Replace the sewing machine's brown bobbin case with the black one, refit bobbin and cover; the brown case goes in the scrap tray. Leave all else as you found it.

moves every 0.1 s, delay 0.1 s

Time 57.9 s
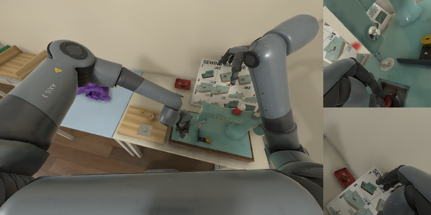C557 R568585348504600503491497600096t517487622i529606623m506607625r482607621e599601268 L530655321500600500422500437000t516459623i524446624m506456566r487458558e443550313

L500504499
L500503499
L500503500
L500503500
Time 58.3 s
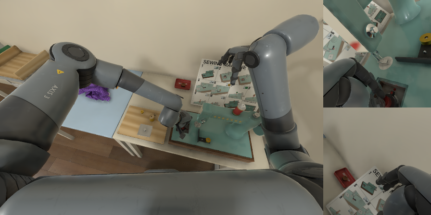C557 R568585348504600503491497600096t517487622i529606623m506607625r482607621e599601268 L530657321500600500422500437000t516459623i524446624m506456566r487458558e443551313

L499502500
hold
hold
hold
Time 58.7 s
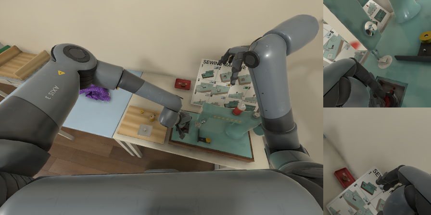C557 R568585348504600503491497600096t517487622i529606623m506607625r482607621e599601268 L530658321500600500422500437000t516459623i524446624m506456566r487458558e443552313

Lt501497499i500504499r500501501
Lt501502499i500499499m500500504r500501504
Lt500507500i500495500m500501507r500501505
Lt500509500i501493500m500501507r500500506
Lm500500505r500501505
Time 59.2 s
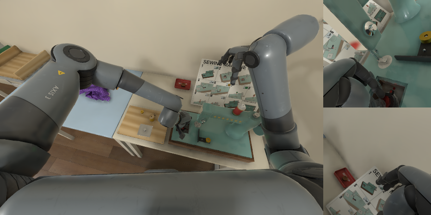C557 R568585348504600503491497600096t517487622i529606623m506607625r482607621e599601268 L530658321500600500422500437000t517465623i525442624m506457573r487459564e443552313

Li500497501
L500495500t500505500i500495500
L500486500500499500500t500510500i501490500
L498481499500494500500t500513500i501487500
